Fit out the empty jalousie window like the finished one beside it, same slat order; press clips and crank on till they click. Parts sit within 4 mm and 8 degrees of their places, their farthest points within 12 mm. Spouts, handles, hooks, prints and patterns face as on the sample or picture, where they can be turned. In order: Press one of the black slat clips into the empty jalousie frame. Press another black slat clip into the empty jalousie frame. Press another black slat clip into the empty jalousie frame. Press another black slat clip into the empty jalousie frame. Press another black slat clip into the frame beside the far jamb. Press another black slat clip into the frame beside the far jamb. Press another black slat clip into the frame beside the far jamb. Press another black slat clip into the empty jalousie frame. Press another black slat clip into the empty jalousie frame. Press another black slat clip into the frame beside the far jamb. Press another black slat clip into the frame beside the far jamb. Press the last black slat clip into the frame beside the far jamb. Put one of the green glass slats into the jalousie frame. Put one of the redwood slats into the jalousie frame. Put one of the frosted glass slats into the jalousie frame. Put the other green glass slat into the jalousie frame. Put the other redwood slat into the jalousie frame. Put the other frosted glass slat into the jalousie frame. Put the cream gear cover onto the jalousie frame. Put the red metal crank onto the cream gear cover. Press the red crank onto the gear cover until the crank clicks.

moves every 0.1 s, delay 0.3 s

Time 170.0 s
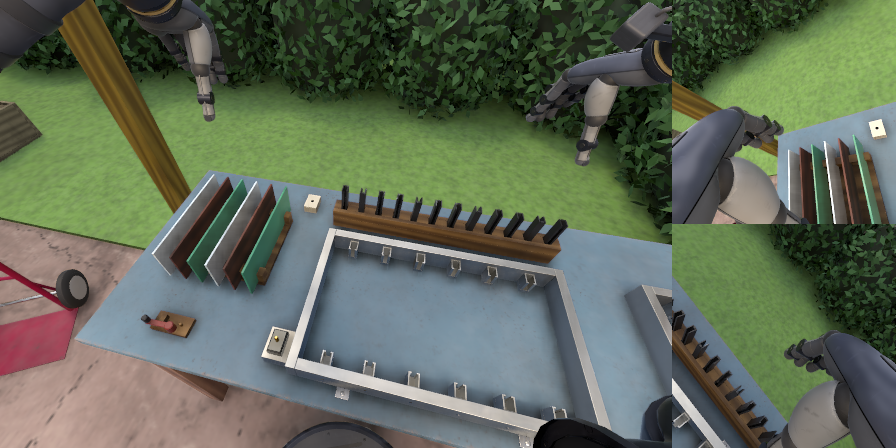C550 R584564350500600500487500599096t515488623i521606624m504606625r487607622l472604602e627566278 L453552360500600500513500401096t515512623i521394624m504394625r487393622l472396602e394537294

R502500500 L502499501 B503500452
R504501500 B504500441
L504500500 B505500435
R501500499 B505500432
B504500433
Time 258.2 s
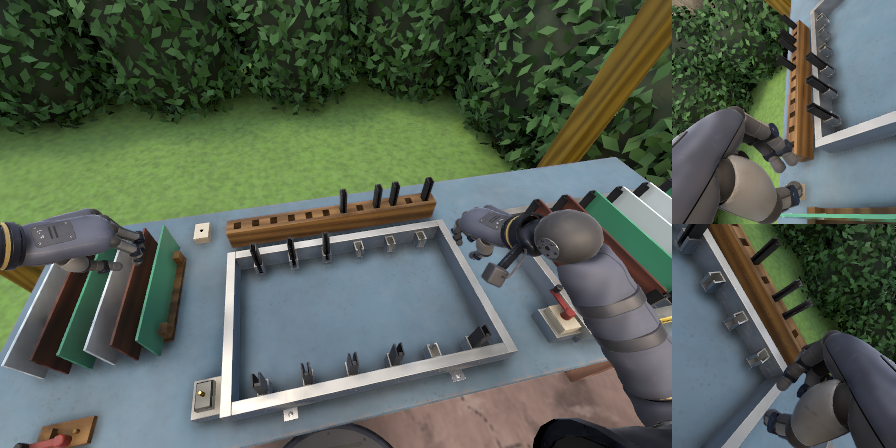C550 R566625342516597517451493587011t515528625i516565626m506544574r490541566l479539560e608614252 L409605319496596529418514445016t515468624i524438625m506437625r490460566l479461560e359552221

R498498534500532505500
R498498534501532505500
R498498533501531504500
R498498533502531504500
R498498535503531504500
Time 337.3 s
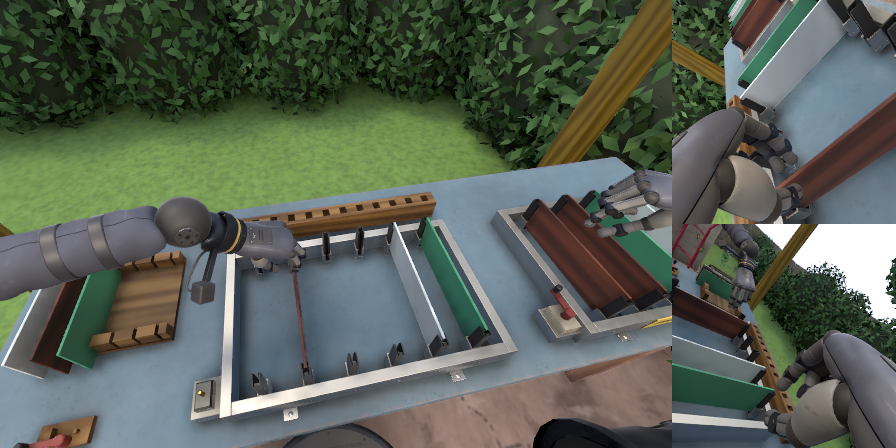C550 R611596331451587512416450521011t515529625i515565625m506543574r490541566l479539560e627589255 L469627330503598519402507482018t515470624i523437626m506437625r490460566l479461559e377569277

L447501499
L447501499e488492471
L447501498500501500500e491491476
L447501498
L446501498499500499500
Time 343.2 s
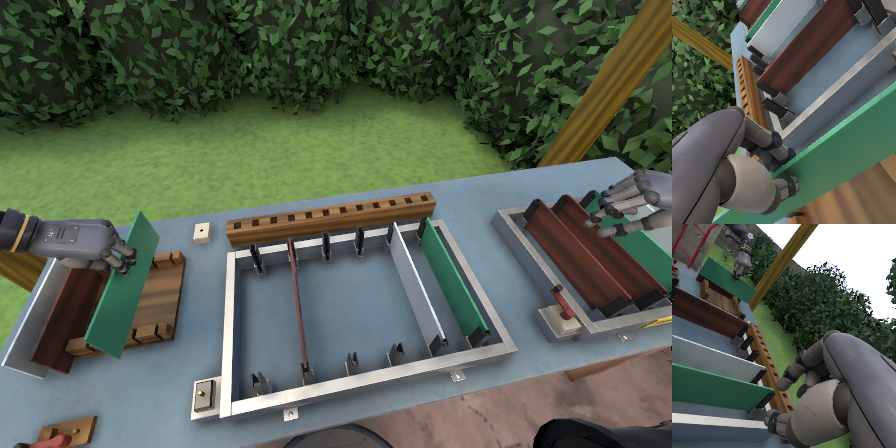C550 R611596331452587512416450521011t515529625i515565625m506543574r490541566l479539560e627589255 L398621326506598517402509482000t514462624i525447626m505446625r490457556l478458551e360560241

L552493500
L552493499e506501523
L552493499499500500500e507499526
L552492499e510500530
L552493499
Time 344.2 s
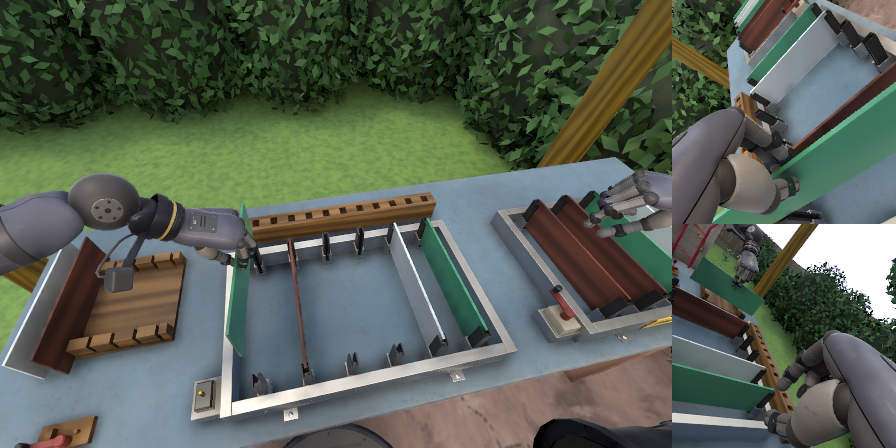C550 R611597331452587512416450521011t515529625i515565625m506543574r490541566l479539560e627589255 L457614325505599515402507483000t514462624i525447626m505446625r490457556l478458551e369563266

L550493499
L547495499499500500500
L539502499
L529507500
L517510499
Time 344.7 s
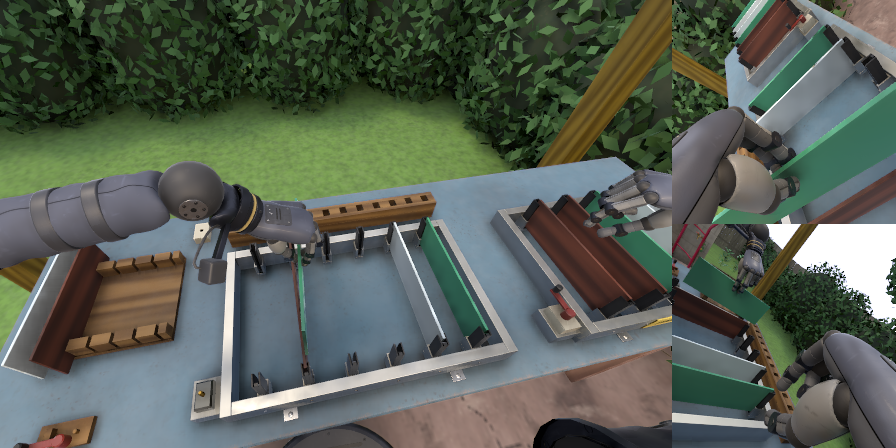C550 R611596331452587512416450521011t515529625i515565625m506543574r490541566l479539560e627589255 L482610325504599514402506483000t515462624i525447626m505446625r490457556l478458551e385562288

L506510499i496512495m500510494
L501506500
hold
hold
hold
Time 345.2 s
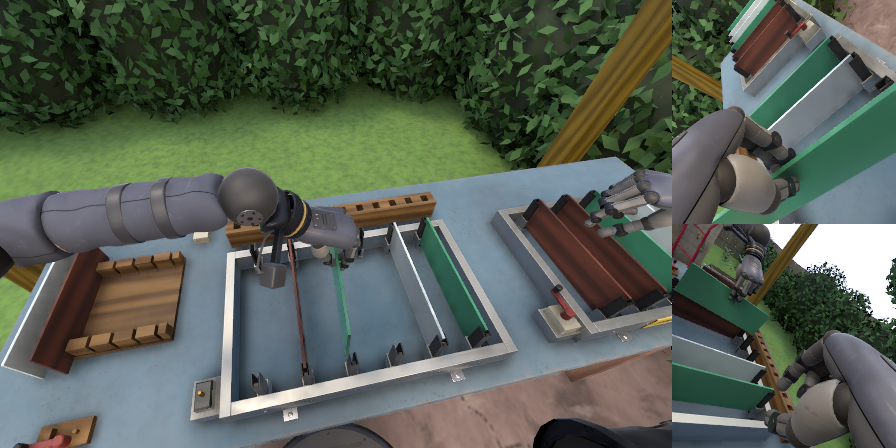C550 R611596331451587512416450521011t515529625i515565625m506543574r490541566l479539560e627588255 L499613324503599513402505483000t514462624i524447626m505446625r490457556l478458551e396565296

L500502499501499500500
L500504499501497499500m500509495
L500504499501497499500
L500504499501498500500
L500504499501499500500
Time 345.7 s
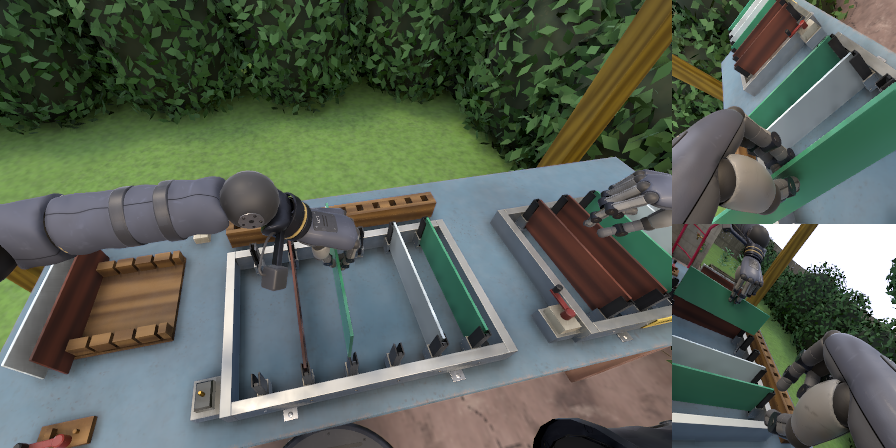C550 R611596331451587512416450521011t515529625i515565625m506543574r490541566l479539560e627589255 L499614324503599514402506482000t514462624i523447626m506446625r490457556l478458551e396566296

L500504500
L500504500
L500505500
L500506499
L499508499
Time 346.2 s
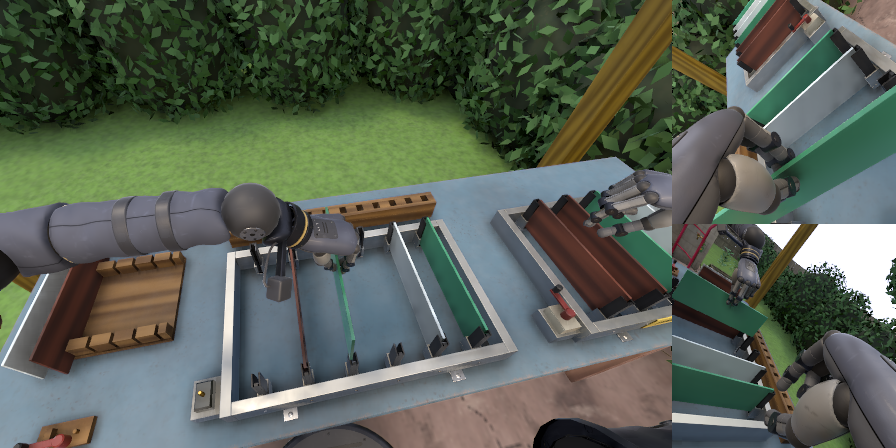C550 R611596331451587512416450521011t515529625i515565625m506543574r490541566l479539560e627589255 L499617324504599515402507479000t515461624i523447626m507446625r490457556l478458551e396568296

L499510500e500501500
L499511500
L498511500
hold
hold
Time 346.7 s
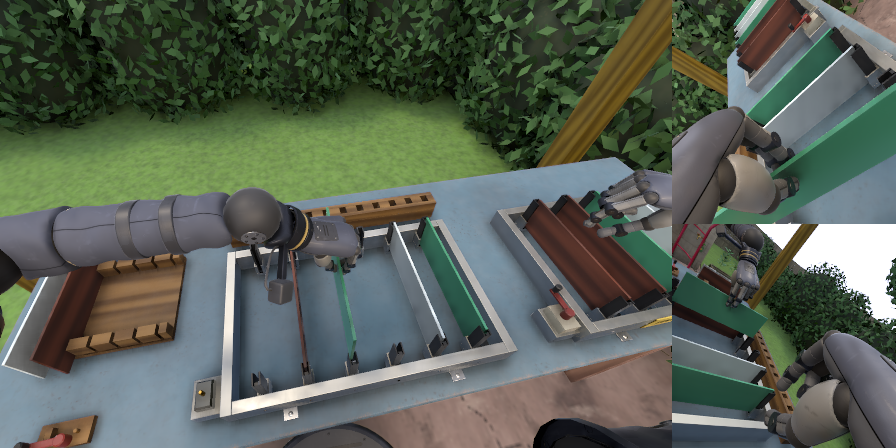C550 R611596331451587512416450521011t515529625i515565625m506543574r490541566l479539560e627589255 L500618325505599516402508479000t514461624i523447626m507446624r490457556l478458551e396568296

L498507500
L498502500
L499498500
L499494500
L499491500
L500490499
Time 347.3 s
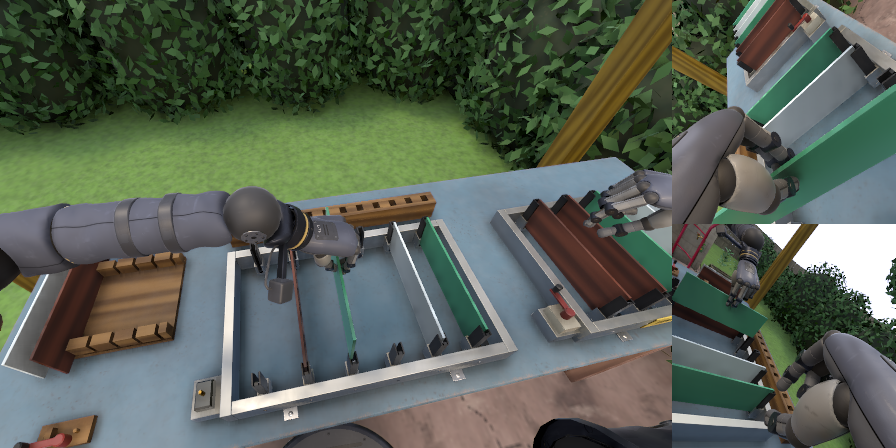C550 R611596331451587512416450521011t515529625i515565625m506543574r490541566l479539560e627589255 L500618324504599516402507479000t514461624i523447626m507446625r490457556l478458551e396568296

L500494499
hold
hold
L500503500500498500500
L500505500501496499500
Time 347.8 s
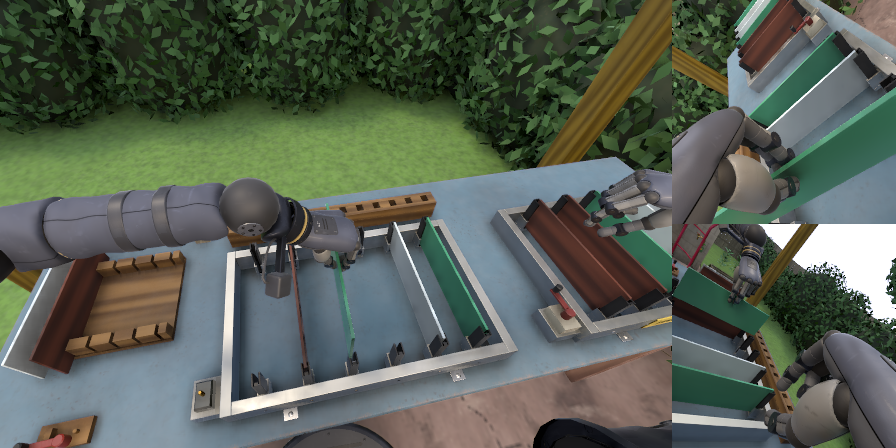C550 R611596331451587512416450521011t515529625i515565625m506543574r490541566l479539560e627588255 L499614324504599515402507479000t514461624i523447626m507446625r490457556l478458551e396566296

L500505500
L499505500
L500505500
L500505500
L500505499
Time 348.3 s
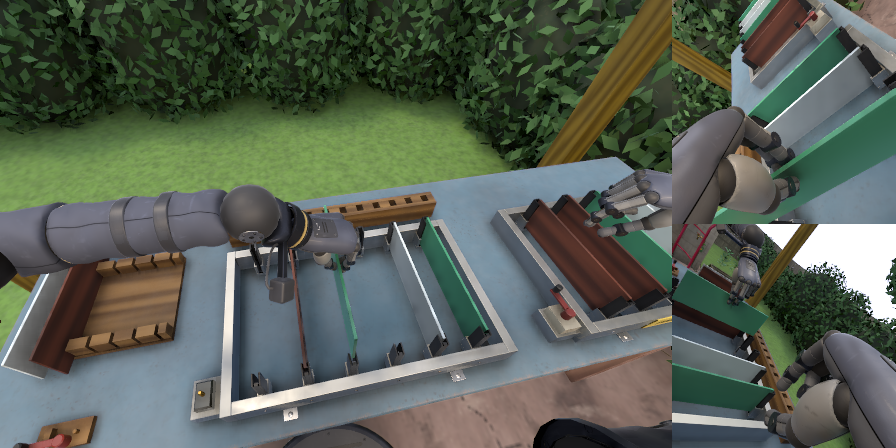C550 R611596331451587512416450521011t515529625i515565625m506543574r490541566l479539560e627588255 L499616324504599516403508476000t514461624i523447626m507446625r490457556l478458551e396568296

L499506499
L499506500t502479491
L500506500
hold
L500502499
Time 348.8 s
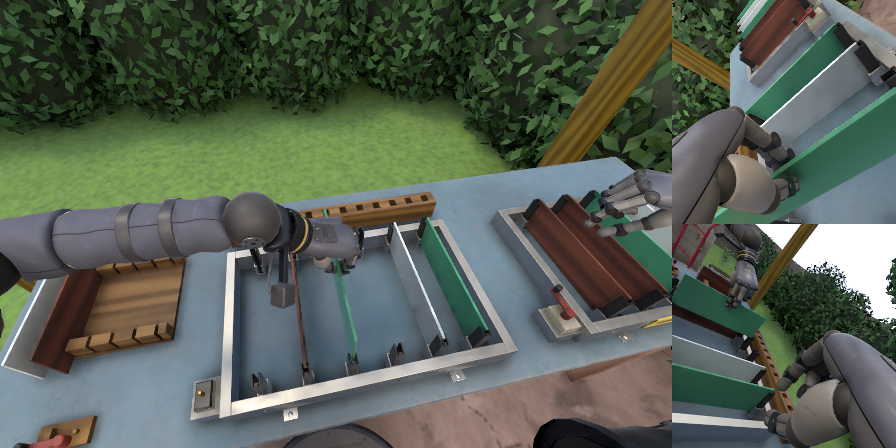C550 R611596331451587512416450521011t515529625i515565625m506543574r490541566l479539560e627588255 L499619324504599516403508476000t514461624i523447626m507446625r490457556l478458551e396569295

hold
hold
L500506499t503476489i497513494m498512494
L500512499t505467483i496518492m498516491
L500517499t505465482i495519491
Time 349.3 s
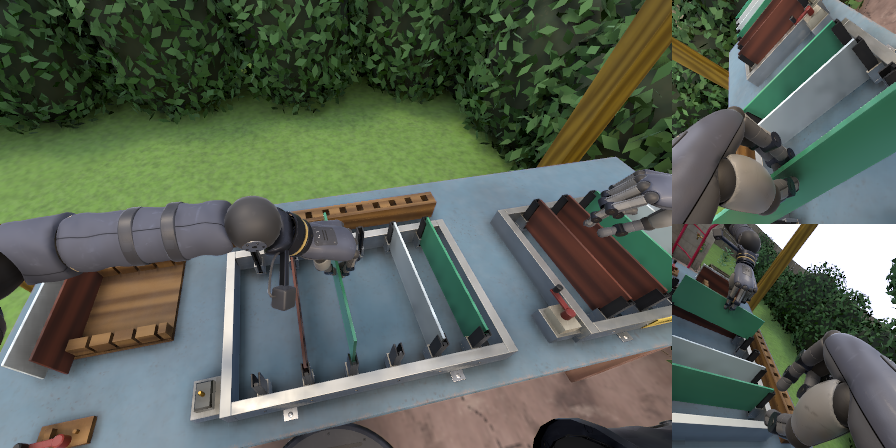C550 R611596331451587512416450521011t515529625i515565625m506543574r490541566l479539560e627588255 L499621324504599516403508476000t514461624i523447626m507446625r490457556l478458551e396570295

L500521499i496519491m499517490
L500525499
L500527499
L500527499e503512497
L499526499e503511497
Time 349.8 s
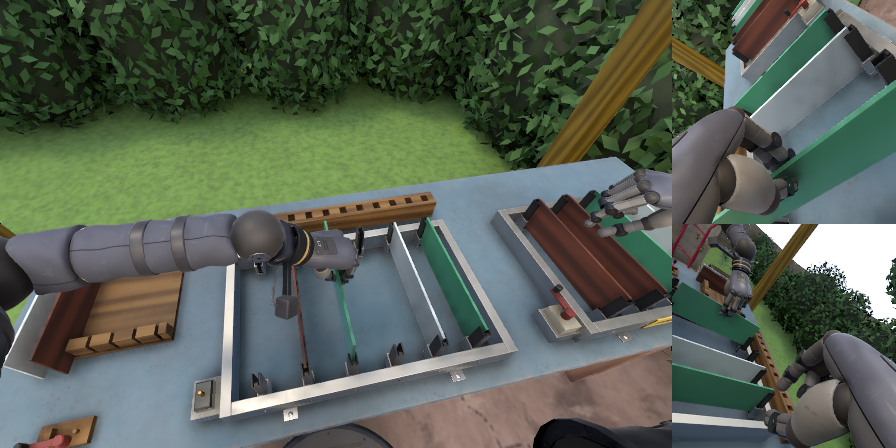C550 R611596331451587512416450521011t515529625i515565625m506543574r490541566l479539560e627589255 L499629324504599516403508476000t513461624i524448626m506446625r490457556l478458551e396574294

L499523500e503511497
L500518500e503509498
L499514500
hold
hold
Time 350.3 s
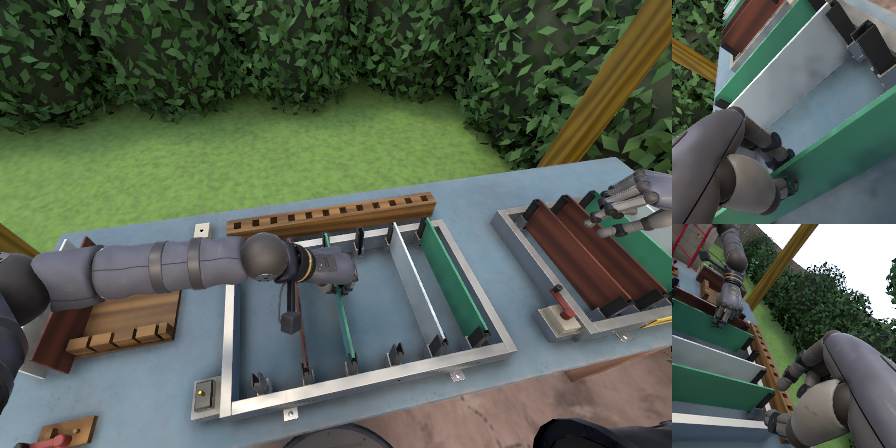C550 R611596331451587512416450521011t515529625i515565625m506543574r490541566l479539560e627589255 L500640324505599517403509476000t514461624i524448626m507447624r490457556l478458551e397581292

hold
L499507500t505473488i497514494m498512494
L499502500t501490497i499505498m499504498
L499501501t500501500i499499500m501500500
L499500500t500502500i499498500m502498500
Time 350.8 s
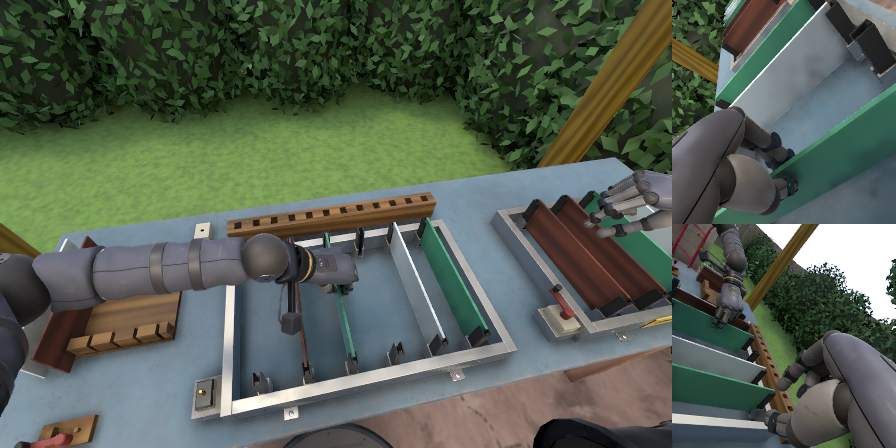C550 R611596331452587512416450521011t515529625i515565625m506543574r490541566l479539560e627589256 L500640325505598517403509476000t513461624i524448626m507447624r490457556l478458551e398581293

L499491500t500503500i499497500m501497500
L498480500t500504500i500496500m500496500
L494471501t501507500i501489500m500492500r500502504l500502504
L485470500t501505500i500492499l500501503
L468478500m500496500r500502507l501502506
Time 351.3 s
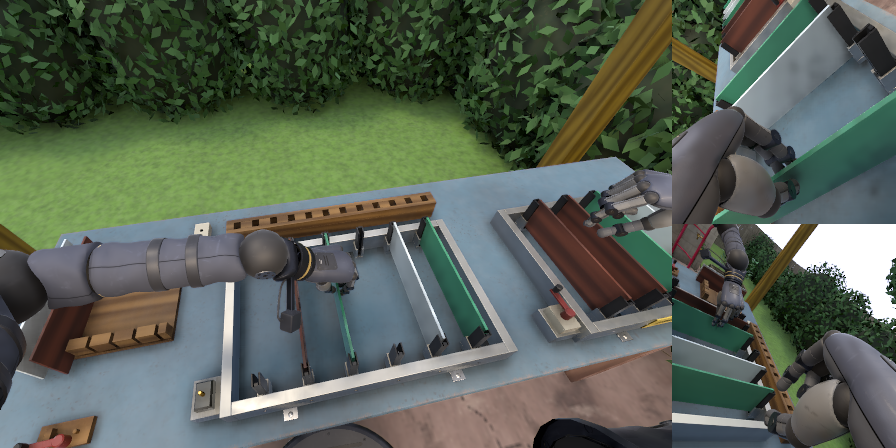C550 R611596331451587512416450521011t515529625i515565625m506543574r490541566l479539560e627589255 L499637324504599516403508476005t513464624i524445626m507443625r490457556l478458551e397580293

L452490500i499499500r500500504l500500503
L445497500500501500500t501500500r500500504l500500503
L444500499l500500502e464483464
L446501499500501500500i500501500r500500502
L447501500r500500502
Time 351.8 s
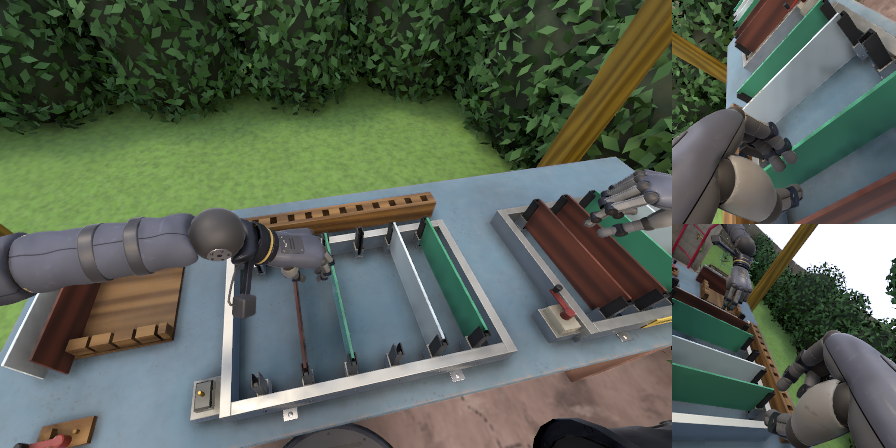C550 R611596331451587512416450521011t515529625i515565625m506543574r490541566l479539560e627589255 L483626324504599517403508476018t514470624i524436625m507436625r490459563l478460556e385571286

L446502500500501500500l501500501
L445501500r500501501
L444501500500501500500
L445501500l500501501
L446502500501501500500
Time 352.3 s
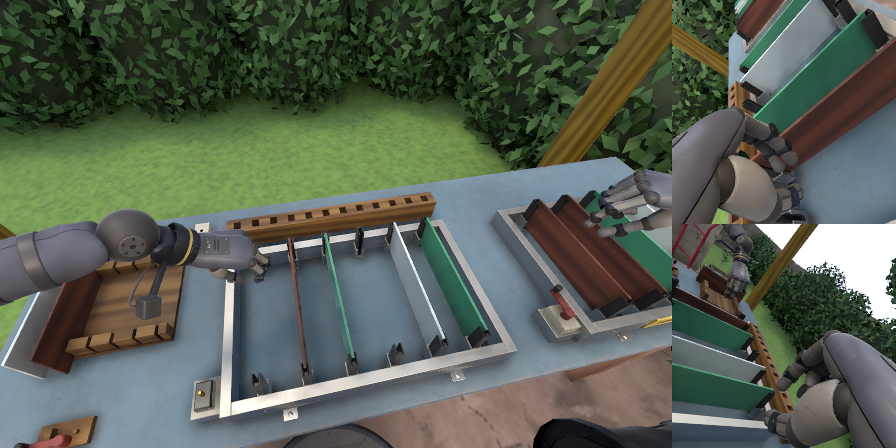C550 R611596331451587512416450521011t515529625i515565625m506543574r490541566l479539560e627589255 L452627324505598517403509478018t515470624i523437626m507436625r490459565l478460559e368564265

L446502500e492493473
L445501499500501500500e495493480
L445501500500502500500l501500500
L446502500
L446501500
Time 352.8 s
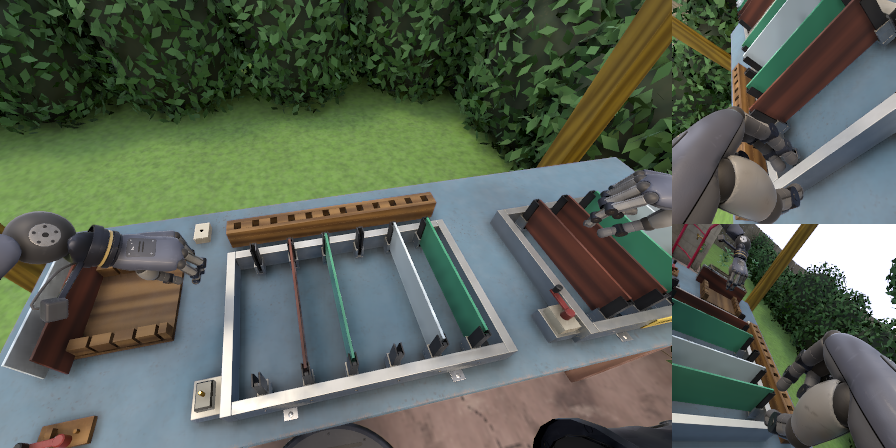C550 R611596331451587512416450521011t515529625i515565625m506543574r490541566l479539560e627589255 L425627324506598518403509479018t515470624i523437626m507436625r490460566l478461560e362562247

L445501500500501500500
L445501500
L446502500
L446502500500501501500
L446502500e502501512
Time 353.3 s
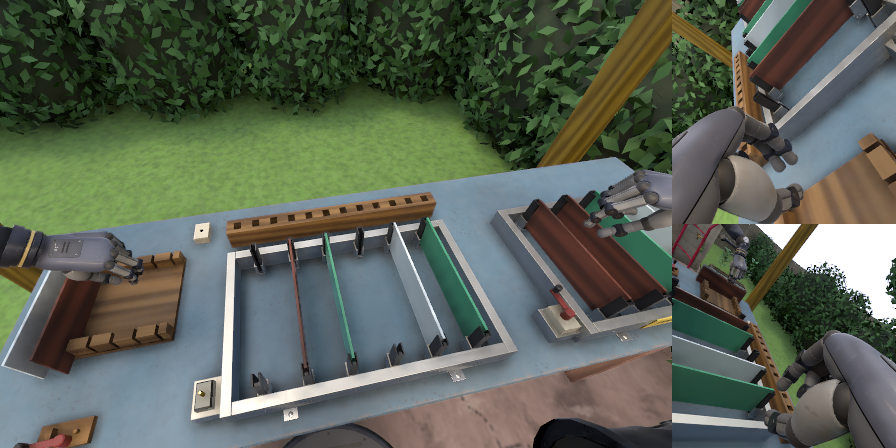C550 R611596331451587512416450521011t515529625i515565625m506543574r490541566l479539560e627589255 L391628324507598518402510481018t515470624i523437626m507436625r490460566l479461560e360560239

L447504500500501500500e504502517
L456512500
L468521500
L483523500500500501500
L495521500
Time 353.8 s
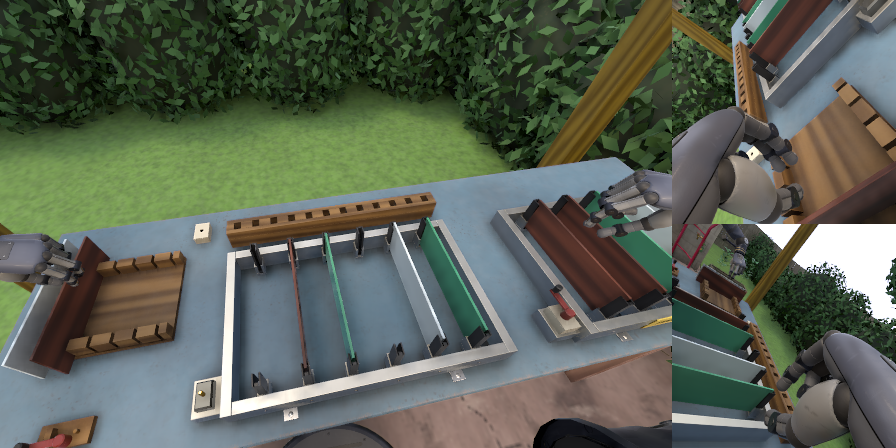C550 R611596331451587512416450521011t515529625i515565625m506543574r490541566l479539560e627589255 L362629324508598519402511483018t515470624i523437626m507436625r490460566l479461560e361562245

L500518500
L501515500
L500509500
hold
hold
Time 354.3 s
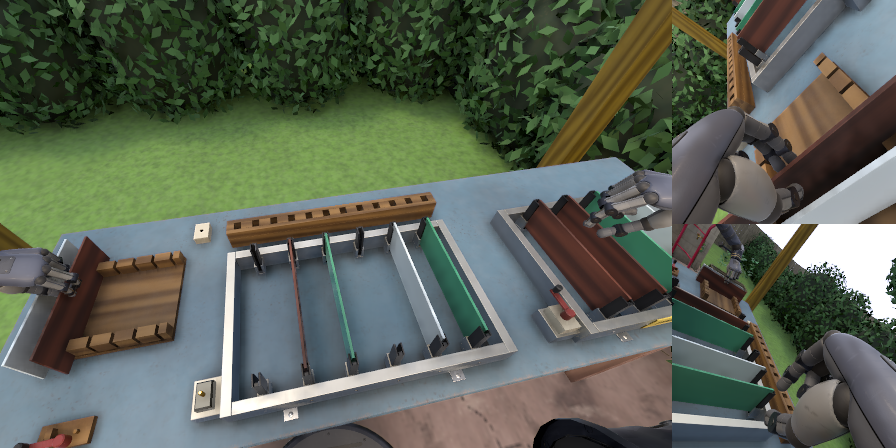C550 R611596331451587512416450521011t515529625i515565625m506543574r490541566l479539560e627589255 L355641324507598519402511483018t515470624i523437626m507436625r490460566l479461560e364568252

hold
Lt500495500i500505500m500504501
hold
Lt500495500i500506500m500505500
Lt500495500i500506500m500506500
Lt500496500i500506500m500506500
Lt500495500i500506500m500506500
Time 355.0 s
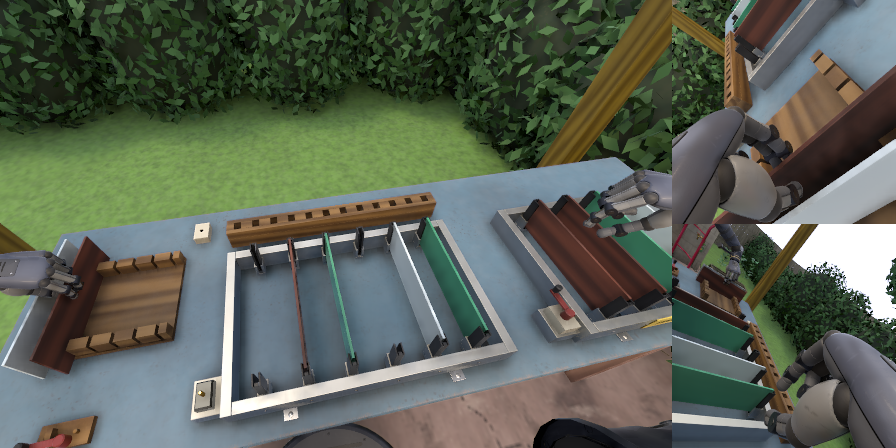C550 R611596331451587512416450521011t515529625i515565625m506543574r490541566l479539560e627589255 L355642324507598519402510483012t515467624i524440626m507439626r490460566l479461560e365569253

Lt500499499i500502499m499501499
Lt500494498i499504498m499502498l500500499
Lt501489496i499505497m499504497r500500497l500500497
Lt501487495i498507497m500505497l501500497
Lt501488496m500505498r500500497
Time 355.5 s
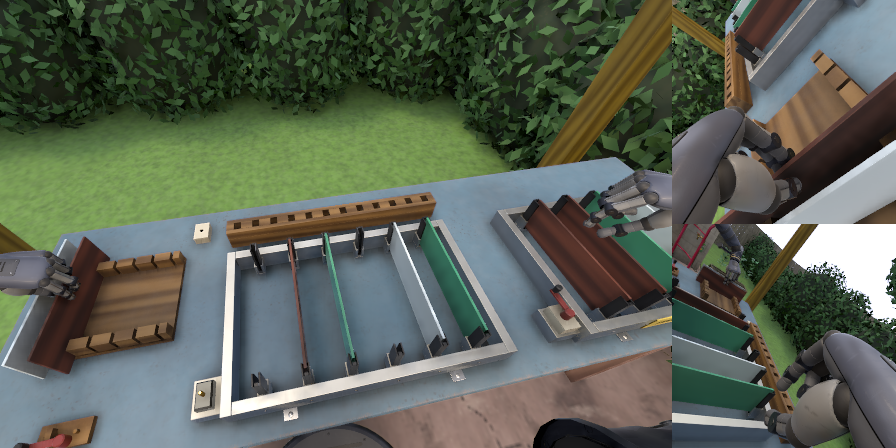C550 R611596331451587512416450521011t515529625i515565625m506543574r490541566l479539560e627589255 L355642324507598519402510483002t515463625i524446627m507446626r490460566l479461560e364569253

Lr500500497l501499497
hold
Lr500500497
L500496500r500499497l500500498
L500489500
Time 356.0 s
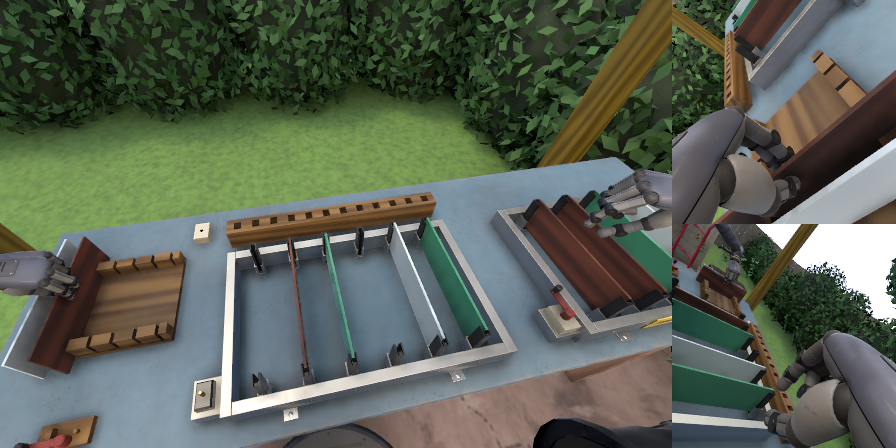C550 R611596331451587512416450521011t515529625i515565625m506543574r490541566l479539560e627589255 L355642324507598519402510483001t515462624i524446626m506446625r490460562l479460555e365569253

L500480500r500499497l500500498
L501473500
L507470499
L518471498r500499499l500499499
L531475497
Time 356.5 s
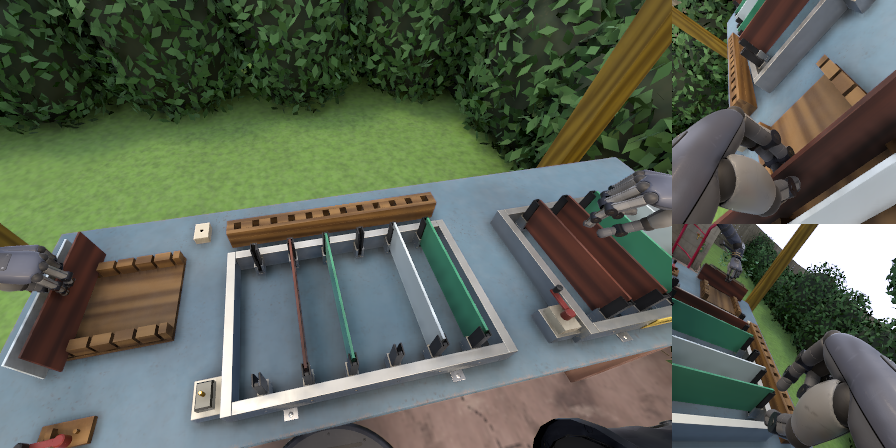C550 R611596331452587512416450521011t515529625i515565625m506543574r490541566l479539560e627589255 L355636324507598519402510483001t515462624i524446626m506446625r490459558l479460552e364567251

L542482497e495487477
L549488496r499499499l500499499e496489481
L551490496e497491486
L551491496e499496489
L550491496e499498492
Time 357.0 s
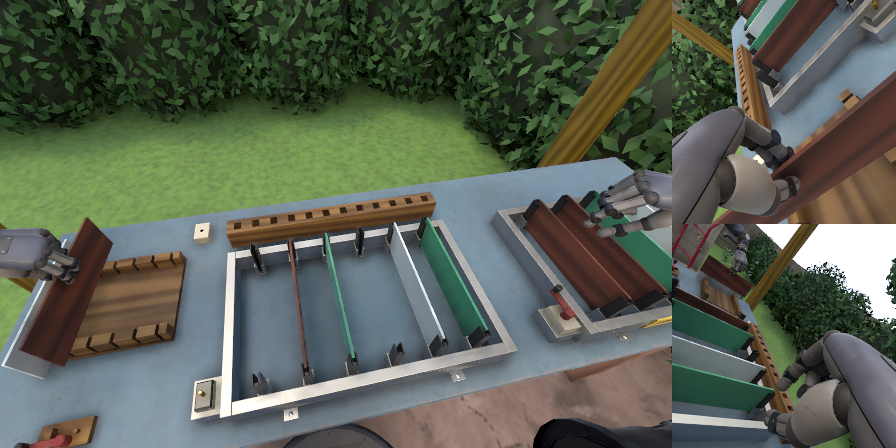C550 R611596331451587512416450521011t515529625i515565625m506543574r490541566l479539560e627589255 L371623323506598519402510483001t515462624i524446625m506446625r490458556l478459551e360560241

L550491495e499496495
L550490496500500500500e500498499
L550491496
L550491496
L550491496
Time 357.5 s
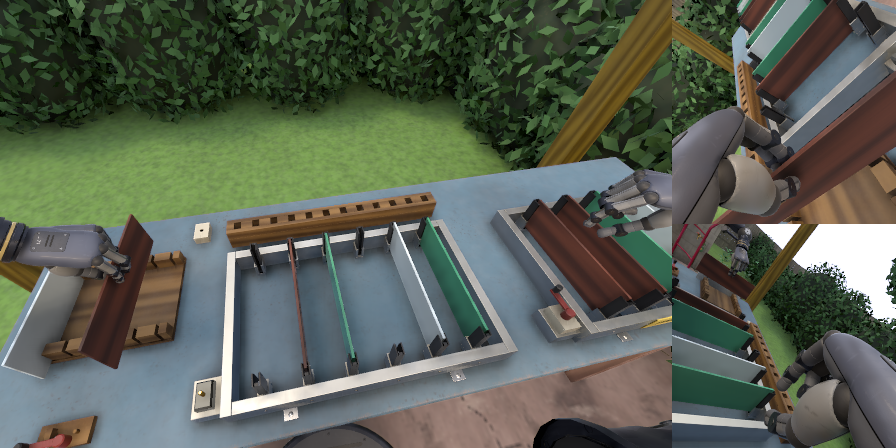C550 R611596331452587512416450521011t515529625i515565625m506543574r490541566l479539560e627589255 L399618320506598518402510483001t515462624i524446625m506446625r489458556l478458551e360557235

L550491496
L550490496
L550490496
L549492496e505499526
L547493496
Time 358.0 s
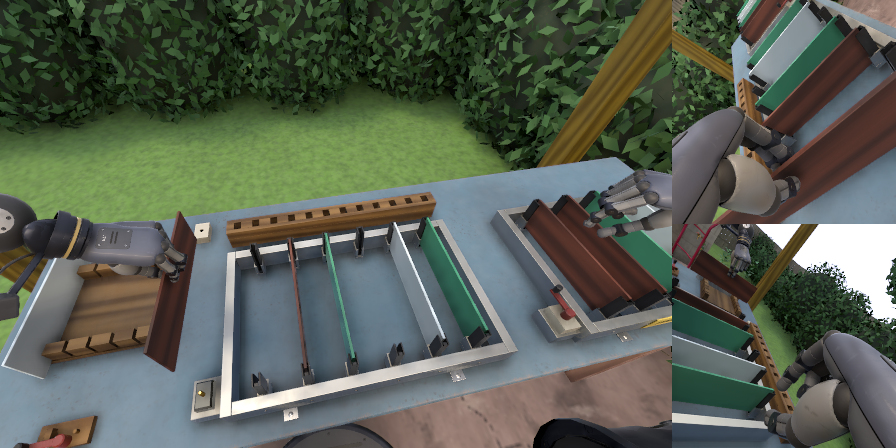C550 R611596331452587512416450521011t515529625i515565625m506543574r490541566l479539560e627589255 L427613318506598518402509483001t515462624i524446625m506446625r489458556l478458551e360558240

L541497496500500500500
L533504497
L522508498
L511510498
L503509499
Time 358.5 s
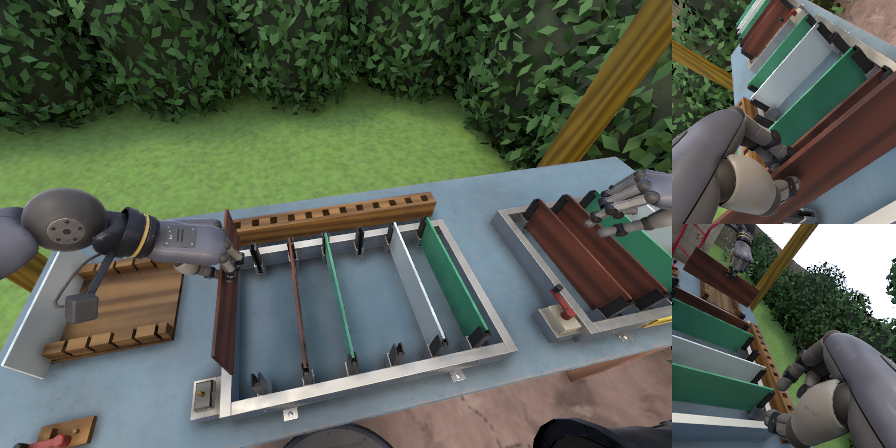C550 R611596331451587512416450521011t515529625i515565625m506543574r490541566l479539560e627588255 L452610316506598518402509483001t515462624i524446625m506446625r489458556l478458551e363558255

hold
hold
hold
L502503500501499501500
L503507501501498502500
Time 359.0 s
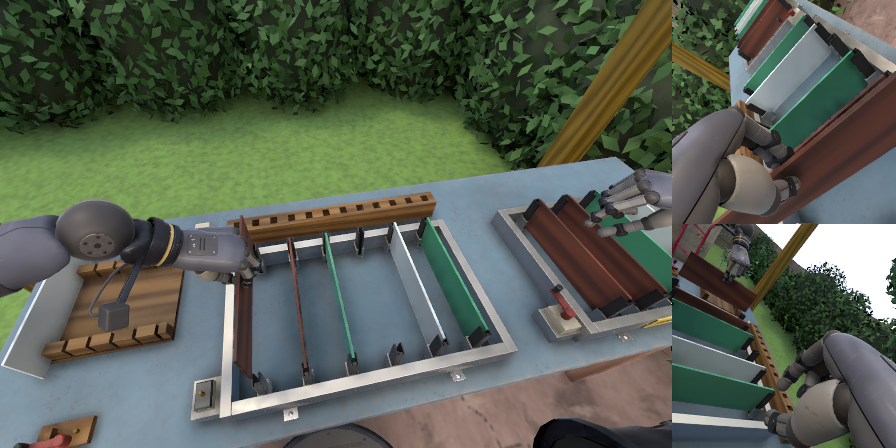C550 R611596331452587512416450521011t515529625i515565625m506543574r490541566l479539560e627589255 L457614316506598518402509483001t515462624i524446625m506446625r489458556l478458551e366560260

L502507500
L501505500
L500505500
L500505500
L500506500
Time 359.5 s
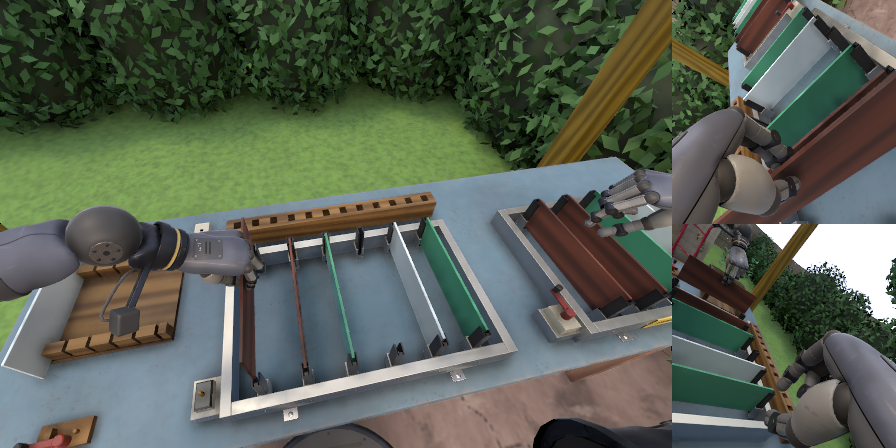C550 R611596331451587512416450521011t515529625i515565625m506543574r490541566l479539560e627588255 L457617316504598519402508481001t515462624i524446625m506446625r489458556l478458551e366561261

L500506500
L499506500
L499507500
hold
hold
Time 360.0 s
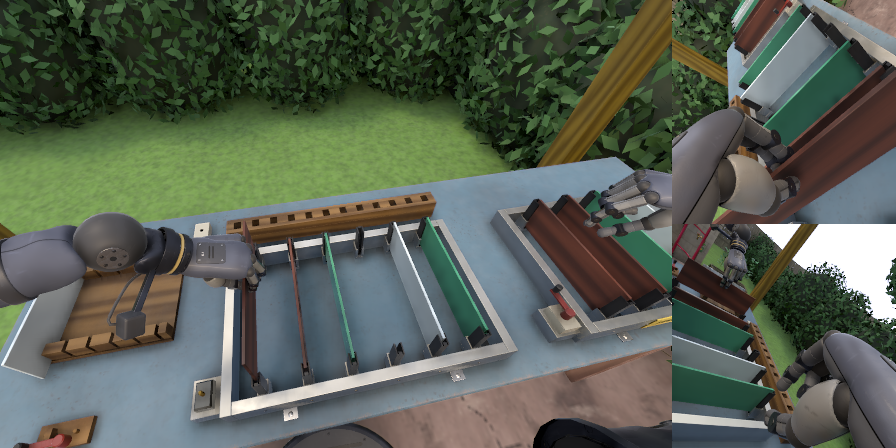C550 R611596331451587512416450521011t515529625i515565625m506543574r490541566l479539560e627589255 L458620316504598520402508481001t515462624i523446625m506446625r489458556l478458551e366563261

hold
L500508500t502480492i498511496m499509496r500500501l501500501
L500514500t504469484i496517492m499514492
L499519500t505466482i496518491m499515491
L498522501i496519491r500499500e502505502
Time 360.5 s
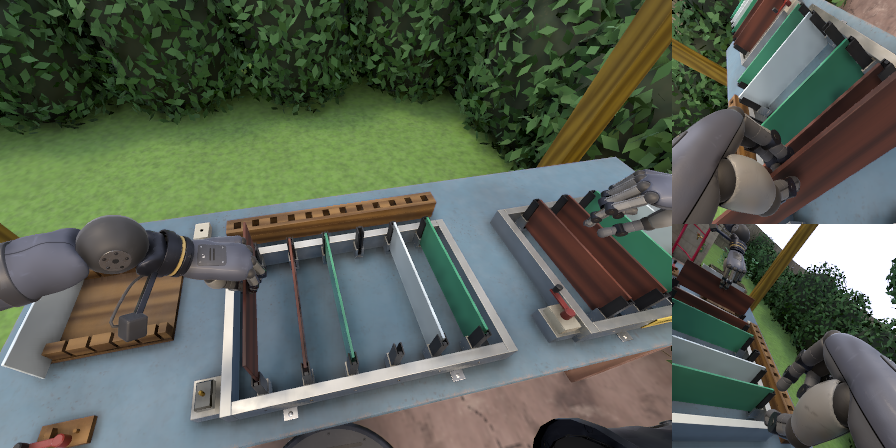C550 R611596331451587512416450521011t515529625i515565625m506543574r490541566l479539560e627589255 L458621316504598520402508481001t515462624i523446625m506446625r489458556l478458551e366563261

L499526502m497515492r500499499
L499528503
L499530502l500500499
L499529500
L499524500
